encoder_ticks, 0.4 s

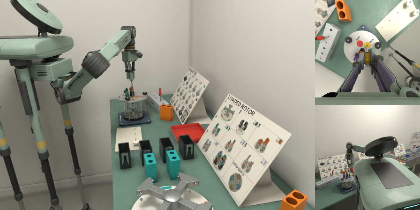R joints 38 119 -60 110 -51 104 111, 544 173 291, 0 0 -100, -45 -89 0, 13. Torso joints 617. Base. Camera 909 -1120 624, -15 92 -36, 99 15 -3
2486,3405,1366,3299,1467,3234,3314,13,617,0,0,2048

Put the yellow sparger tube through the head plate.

2489,3370,1332,3356,1429,3194,3332,8,617,0,0,2048
